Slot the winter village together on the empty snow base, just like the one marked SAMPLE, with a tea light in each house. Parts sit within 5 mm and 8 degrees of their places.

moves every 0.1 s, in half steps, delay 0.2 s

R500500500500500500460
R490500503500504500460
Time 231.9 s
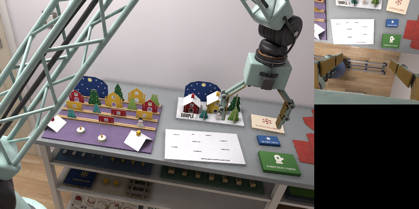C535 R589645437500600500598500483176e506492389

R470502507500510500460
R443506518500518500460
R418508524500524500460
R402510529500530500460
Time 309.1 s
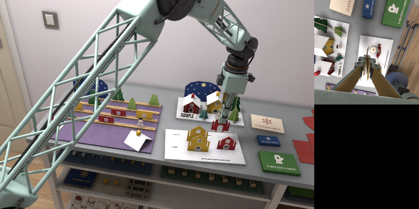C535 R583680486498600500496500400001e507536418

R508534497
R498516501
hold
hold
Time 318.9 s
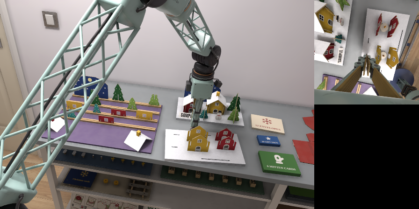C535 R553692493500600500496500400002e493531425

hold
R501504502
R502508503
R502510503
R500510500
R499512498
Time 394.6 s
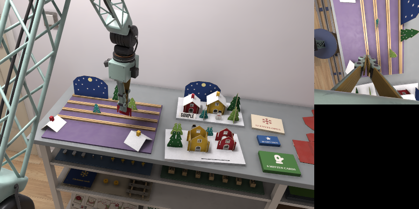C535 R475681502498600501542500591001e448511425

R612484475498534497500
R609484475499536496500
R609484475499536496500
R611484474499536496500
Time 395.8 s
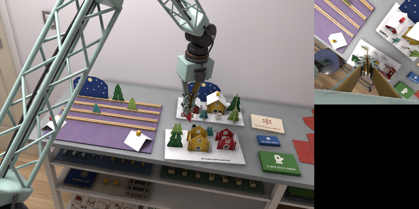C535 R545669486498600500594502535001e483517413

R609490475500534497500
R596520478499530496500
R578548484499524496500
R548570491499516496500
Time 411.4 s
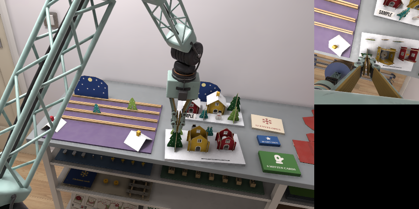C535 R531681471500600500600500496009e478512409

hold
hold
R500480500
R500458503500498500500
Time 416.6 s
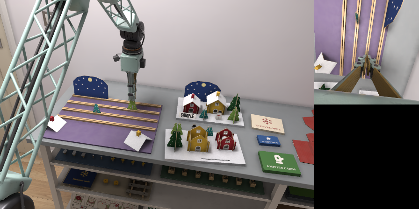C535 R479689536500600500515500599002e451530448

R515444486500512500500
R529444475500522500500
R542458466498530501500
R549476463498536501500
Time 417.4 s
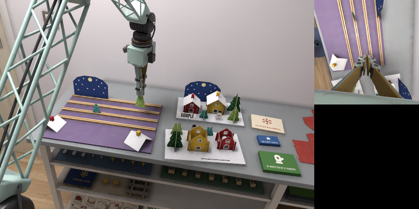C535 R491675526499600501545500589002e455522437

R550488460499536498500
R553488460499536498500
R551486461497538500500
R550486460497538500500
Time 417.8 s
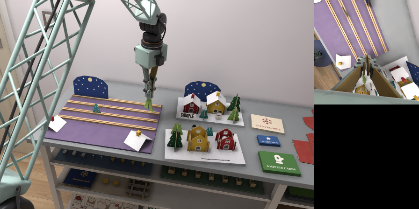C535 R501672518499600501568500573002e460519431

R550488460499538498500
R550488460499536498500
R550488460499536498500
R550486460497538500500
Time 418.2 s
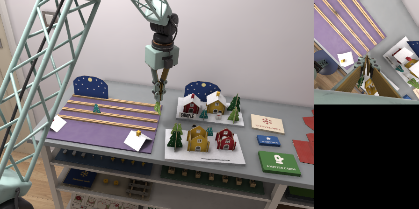C535 R512670509499600501586500551002e465516426

R550486460497538500500
R551486461499538498500
R551488461499536498500
R548488461499536498500
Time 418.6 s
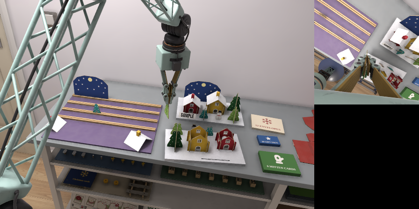C535 R523667501499600501597501526002e470515420

R542496466499532498500
R532504473499524498500
R521516484497514500500
R508522494497506500500
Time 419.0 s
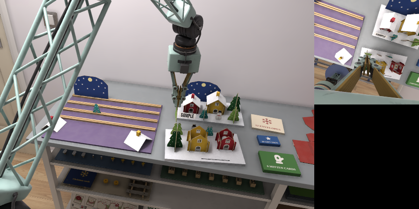C535 R532665493499600501600501501002e474513415

R502518499499502498500
R500506500
hold
hold
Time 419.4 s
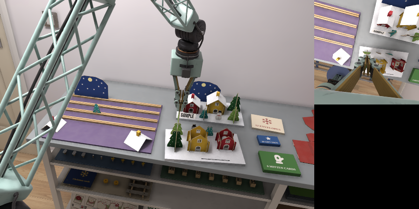C535 R534669492500600500600500496002e476515416

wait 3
R500504503
R500508503
R500512503
R500516500
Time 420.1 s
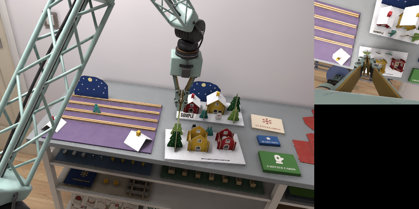C535 R534669492500600500600500496002e476515416

R500524500
R500530500
R500532500
R500532500
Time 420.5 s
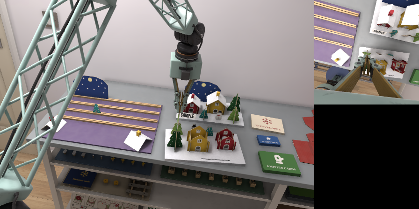C535 R534672492500600500600500496002e477516417

R500528500
R500524500
R500524500
R500528500
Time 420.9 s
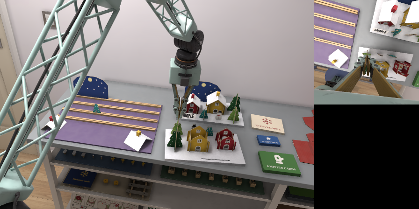C535 R534679492500600500600500496002e479519420

R500530500
R500528500
R500520500
R500512500
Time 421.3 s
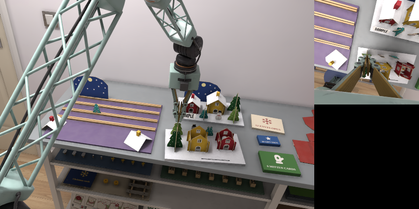C535 R534685492500600500600500496002e481521422

hold
hold
R500502500500500500510
R500500500500500500506
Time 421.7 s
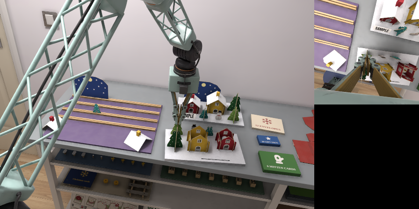C535 R534687492500600500600500496002e482523423

hold
hold
hold
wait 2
R498480501
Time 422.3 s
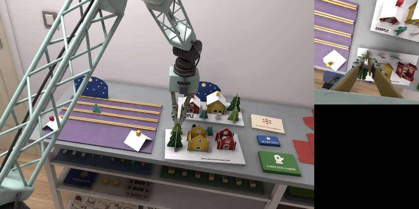C535 R534687492500600500600500496012e482523423

R497458502500498500500
R480434507500492500500
R460432513500484500510
R436454521500474500500
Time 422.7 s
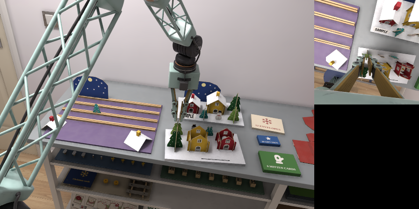C535 R533681492500600501600500497012e480521421

R418486527498464501500
R410508533498460501500
R407510533498462501500
R407508530500462503500
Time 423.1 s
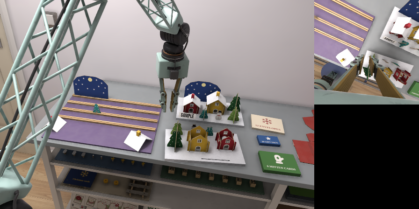C535 R519674498500600500598500519022e471515419

R407510533500460503500
R409510532501462502500
R409510532501462502500
R410508530500462503500
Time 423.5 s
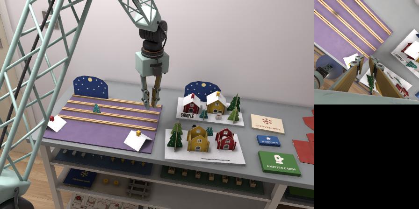C535 R499676504501600500589499546022e460514424

R409508532500462503500
R409510532501462504500
R409510532501460504500
R409510532500462503500
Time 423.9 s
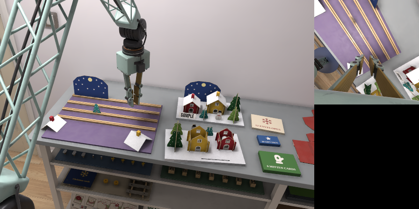C535 R480678511501600500573499569022e450514428

R407510533501462502500
R409508532502462503500
R410508530502462503500
R409508532501462504500
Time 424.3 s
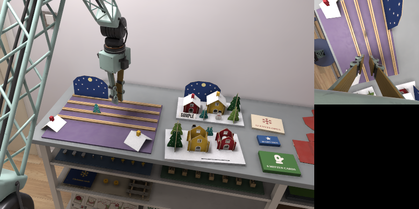C535 R460680518501600499550500587022e440515433

R411510532500462503500
R423514528501468502500
R440520520502476503500
R466522511502486503500
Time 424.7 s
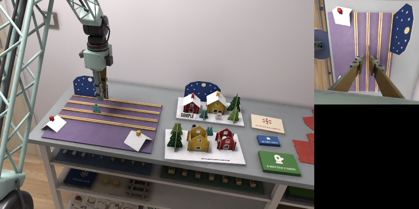C535 R441682524501600499524500597022e430517438

R486524505501494504500
R498516501
R503506500501500502500
hold
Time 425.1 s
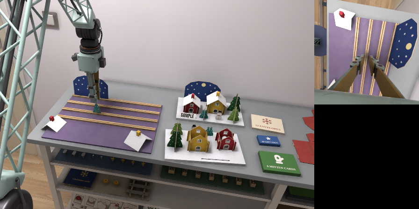C535 R435686526500600499515501599022e426520442

hold
hold
hold
hold
R499516498
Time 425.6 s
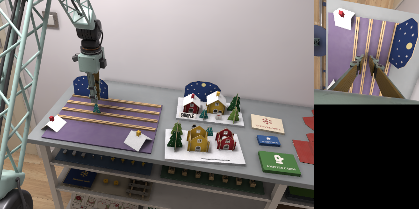C535 R435686526500600500515500599022e426520442

R499530498
R500536500
R500526500
R500512500
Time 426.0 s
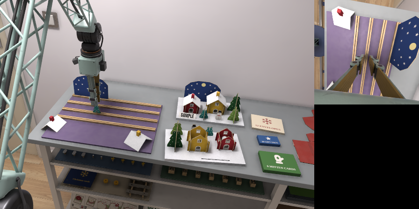C535 R435691526500600500515500599022e426521444

R500504500
hold
R500500500500500500478
hold
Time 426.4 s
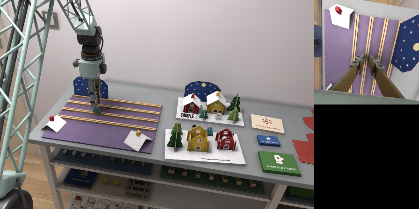C535 R435693526500600500515500599022e427523445

hold
hold
hold
hold
hold
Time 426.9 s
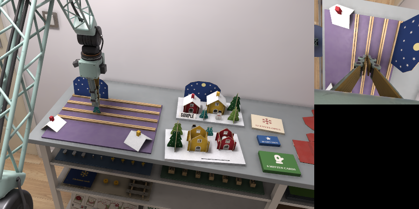C535 R435693526500600500515500599002e427523445

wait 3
R500482500
R504460499500502500500
R516434495500506500500
R534426492498510501500
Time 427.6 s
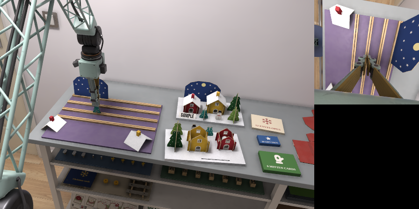C535 R435692526500600500515500599002e427522445

R561438484498518501500
R586460480498526501500
R600480477498530501500
R606486475499532498500
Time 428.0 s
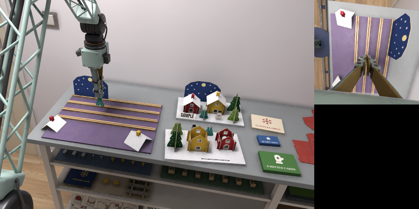C535 R442678524500600501522499597002e430516436

R606490475499532498500
R603490474498532497500
R605490473498532497500
R603488474499532496500
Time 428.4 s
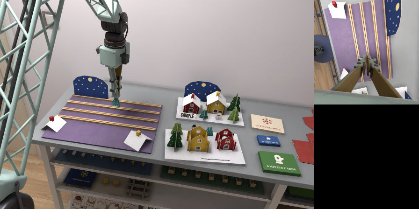C535 R464674519498600501544500590002e442514432

R605488476499532496500
R605490476499532496500
R606492475498532497500
R605490473499532498500
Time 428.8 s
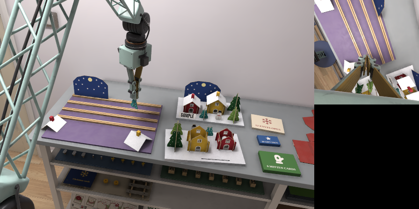C535 R486672514498600501564501577002e452514428

R603490474500532497500
R605488476499532496500
R605488476499530496500
R605490476498530497500
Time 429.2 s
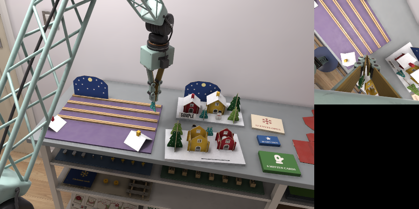C535 R508670508498600501581501559002e464515424

R603490474499532498500
R605490476500532497500
R603488474499532496500
R603488474499532496500
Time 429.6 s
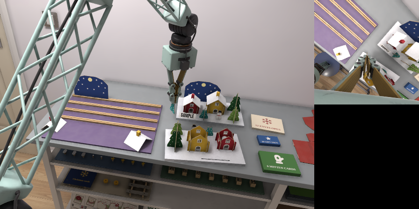C535 R533667502498600500593502536002e478519421

R603490474499532496500
R605494476500530497500
R599506478500530497500
R587526479500526497500
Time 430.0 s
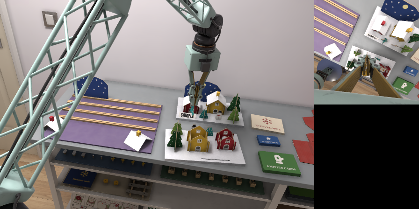C535 R552665498499600500599501516002e486522419

R558548487499518496500
R531560494499510496500
R510552500
R502534499
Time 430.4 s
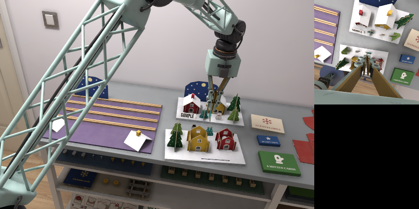C535 R571671493498600500600502497002e499531420

R497514500
hold
hold
hold
